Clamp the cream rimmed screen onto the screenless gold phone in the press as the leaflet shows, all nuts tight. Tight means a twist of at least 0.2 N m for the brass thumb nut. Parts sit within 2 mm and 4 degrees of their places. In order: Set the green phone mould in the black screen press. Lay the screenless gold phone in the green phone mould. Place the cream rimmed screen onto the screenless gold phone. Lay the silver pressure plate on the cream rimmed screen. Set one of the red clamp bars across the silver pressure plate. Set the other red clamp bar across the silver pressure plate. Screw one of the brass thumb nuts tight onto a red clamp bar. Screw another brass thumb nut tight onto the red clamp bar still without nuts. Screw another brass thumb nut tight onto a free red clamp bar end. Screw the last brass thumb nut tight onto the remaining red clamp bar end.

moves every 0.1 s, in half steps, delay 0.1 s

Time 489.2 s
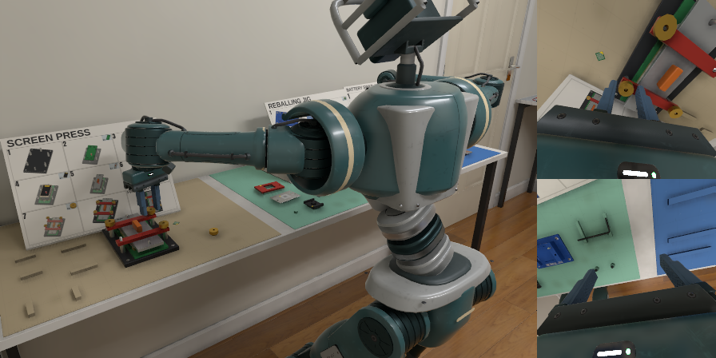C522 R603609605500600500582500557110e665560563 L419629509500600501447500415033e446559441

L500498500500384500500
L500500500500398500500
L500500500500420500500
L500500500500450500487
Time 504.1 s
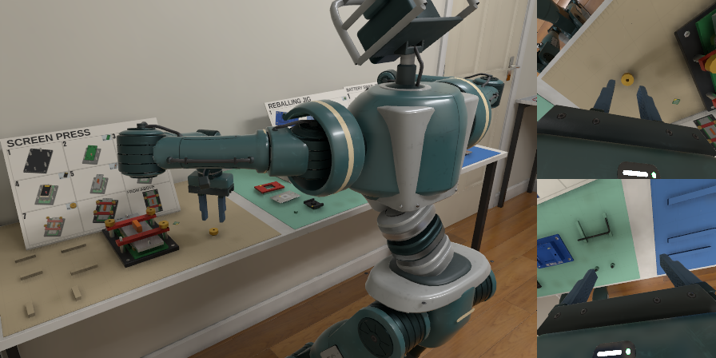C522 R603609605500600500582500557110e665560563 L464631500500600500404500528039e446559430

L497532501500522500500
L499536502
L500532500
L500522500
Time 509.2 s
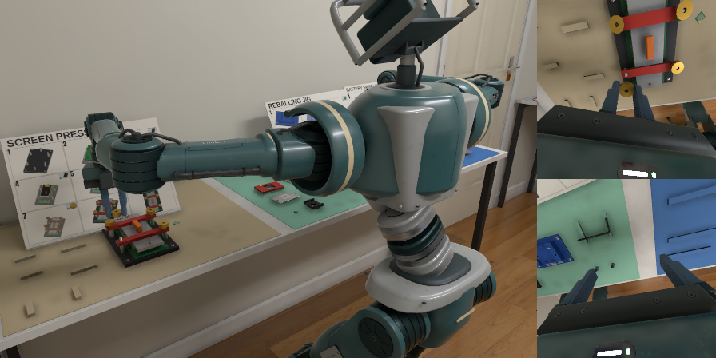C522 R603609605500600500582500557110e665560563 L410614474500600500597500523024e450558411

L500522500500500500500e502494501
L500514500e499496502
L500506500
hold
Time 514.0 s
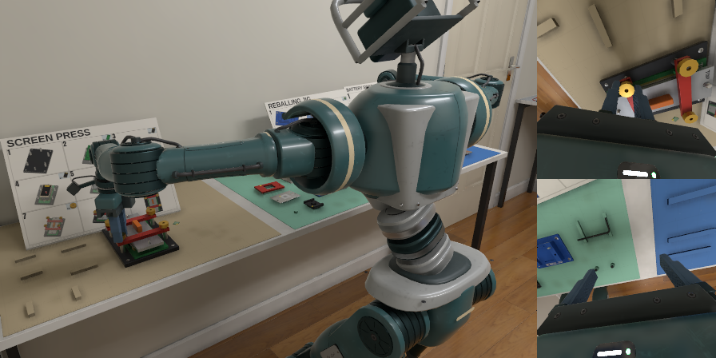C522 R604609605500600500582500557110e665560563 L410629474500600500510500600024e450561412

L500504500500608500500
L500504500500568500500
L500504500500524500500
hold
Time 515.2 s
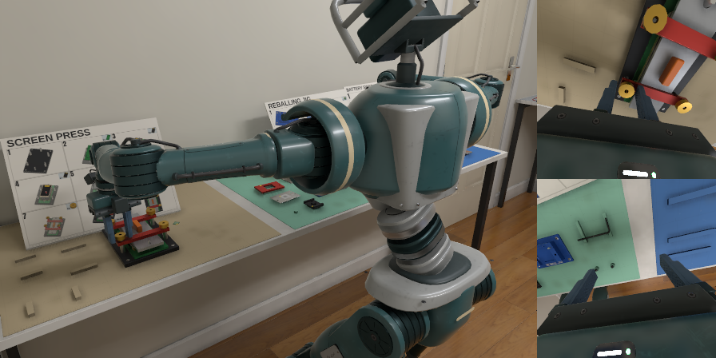C522 R603609605500600500582500557110e665560563 L410629474500600500573500568033e450561412

L500500500500386500500
L500500500500382500500
L500500500502382501500
L500500500502384501500
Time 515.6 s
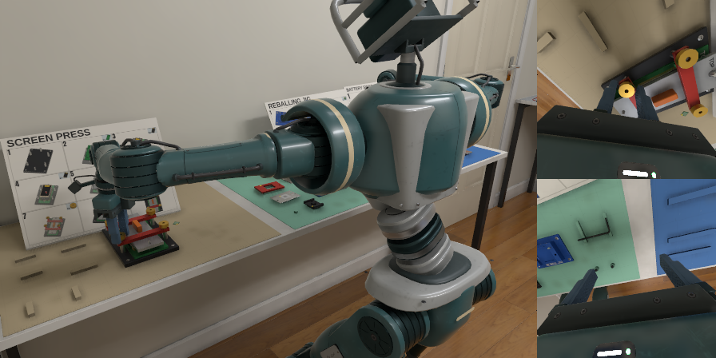C522 R603609605500600500582500557110e665560563 L410629474500600500502500600033e450562412

L500500500500382500500
L500500500500384500500
L500500500500384500500
L500500500500382500500
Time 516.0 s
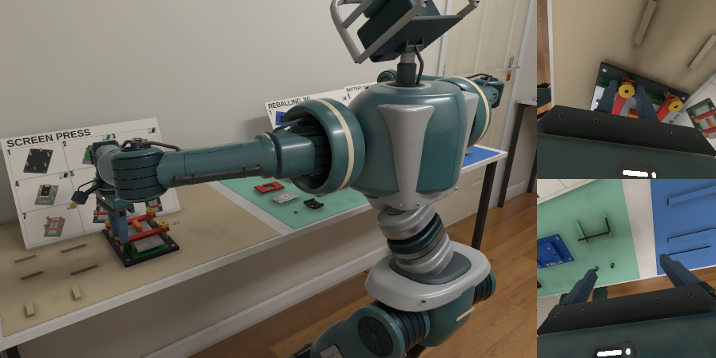C522 R603609605500600500582500557110e665560563 L410629474499600500424499565033e450562411

L500498500500382500500
L500498500500382500500
L500500500500384500500
L500500500502384501500
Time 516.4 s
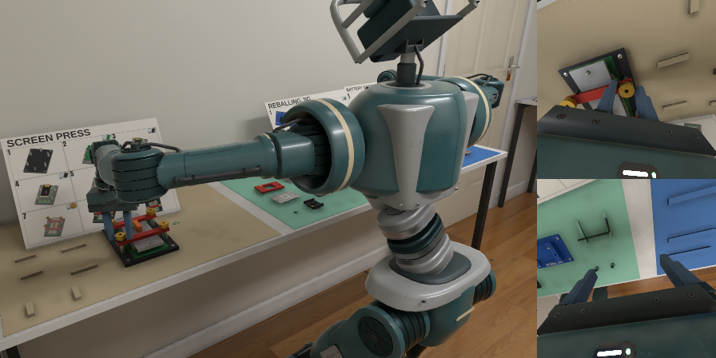C522 R603609605500600500582500557110e665560563 L410629474500600500402500480033e450563411

L500500500500382500500
L500500500500382500500
L500500500500382500500
L500500500500382500500
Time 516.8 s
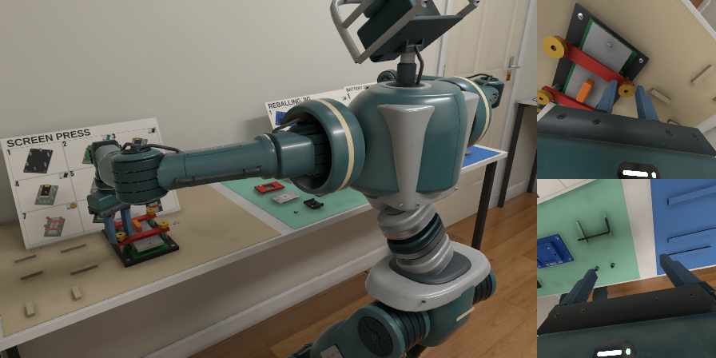C522 R603609605500600500582500557110e665560563 L410629474500600500454500411033e450563411

L500500500500384500500
L500500500500388500500
L500500500500408500500
L500500500500434500487
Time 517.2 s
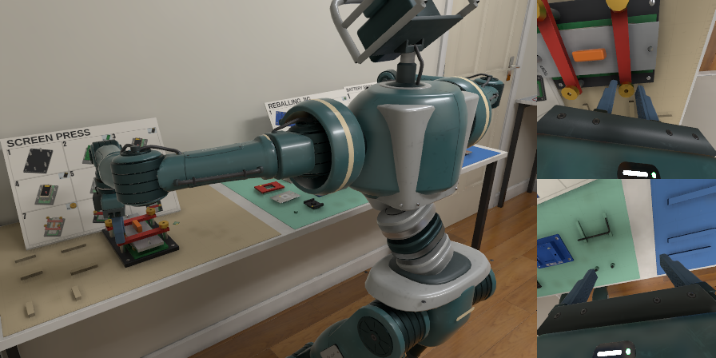C522 R603609605500600500582500557110e665560563 L410629474500600500540500408033e450564411

L500500500500466500500
L500500500500490500500
hold
L500500500500508500500
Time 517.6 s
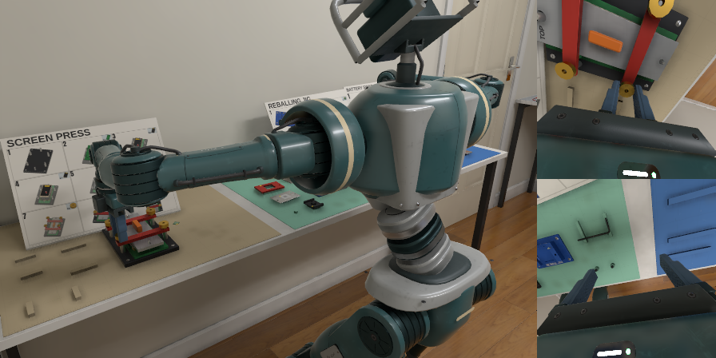C522 R603609605500600500582500557110e665560563 L410629474499600500566501425025e450564411

L500500500500548500494
L500500500500590500500
L500500500500608500500
L501500498500610500500
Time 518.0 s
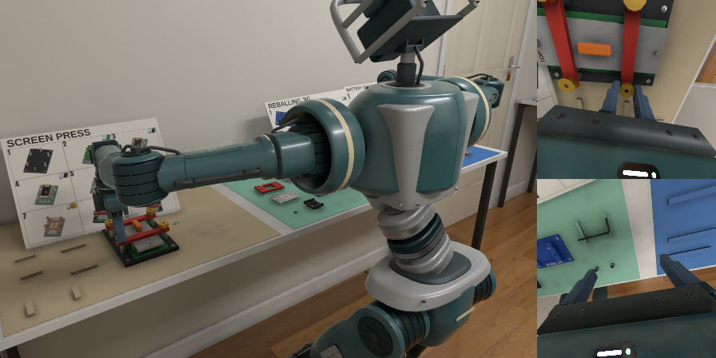C522 R603609605500600500582500557110e665560563 L410629474499600500536501407024e450564411

L501500498500612500500
L500500500500612500500
L500498500500612500500
L500498500500612500500
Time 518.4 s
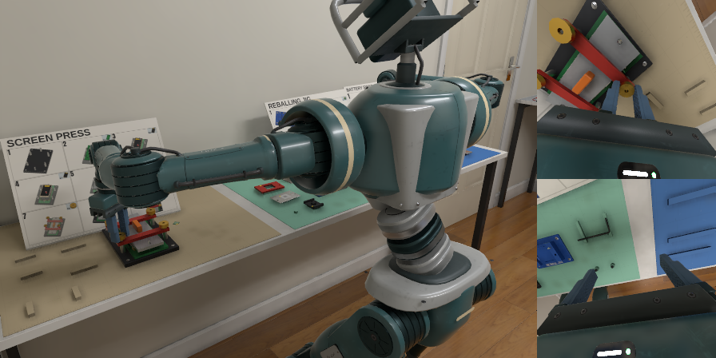C522 R603609605500600500582500557110e665560563 L410629474500600500453500411024e450565411

L501498498500612500500
L501498498500612500500
L501498498500612500500
L500498500500612500500
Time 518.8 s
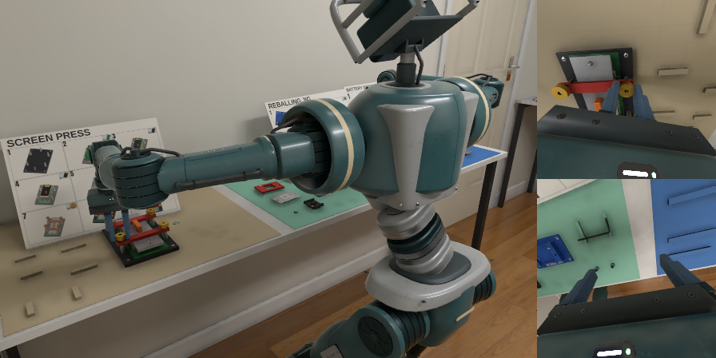C522 R603609605500600500582500557110e665560563 L410629474500600500403500478024e450565411

L500498500500612500500
L500498500500612500500
L501498498500612500500
L501498498500612500500
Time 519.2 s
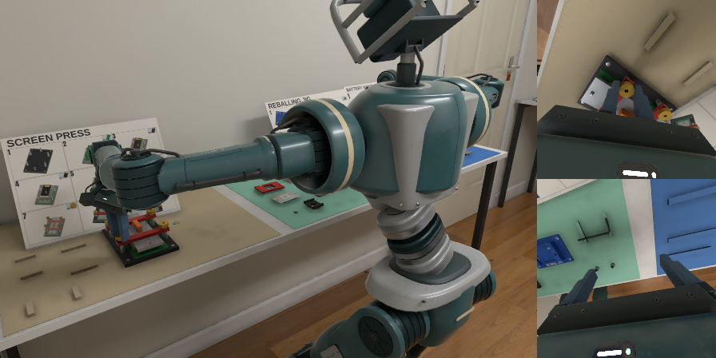C522 R603609605500600500582500557110e665560563 L410629474500600500419500559024e450566411

L501498498500612500500
L500498500500612500500
L500498500500612500500
L500498500500612500500
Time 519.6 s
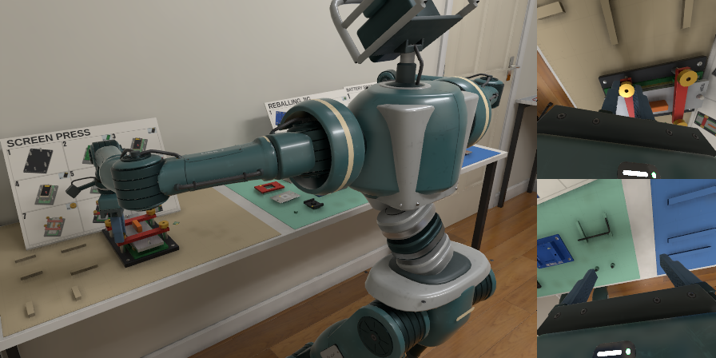C522 R603609605500600500582500557110e665560563 L410629474500600500492500600024e450566411

L501498498500612500500
L501498498500604500500
L500498500500564500500
L500498500500522500500
